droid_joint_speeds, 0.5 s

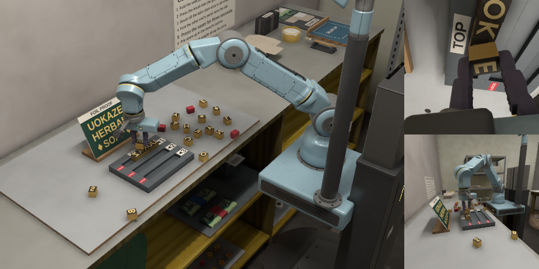R joints -39 48 9 68 -29 75 93, 516 440 90, 0 0 -100, -91 -42 0, 26. Torso joints 439. Camera -496 1366 1064, 51 -64 -57, -78 -62 0

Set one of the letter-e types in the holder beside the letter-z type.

[-0.18, 0.17, -0.19, -0.31, 0.10, 0.15, 0.67, 1.00, 0.000]
